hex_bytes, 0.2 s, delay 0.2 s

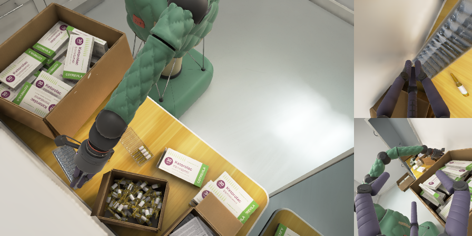R -323 567 750, 59 7 -81, -81 3 -59, 102. L -225 829 200, -46 78 -43, -25 35 90, 10. Camera 884, 7 89 45, 100 -8 0

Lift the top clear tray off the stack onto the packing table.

8008008008008008000007FB808824800800800E6E
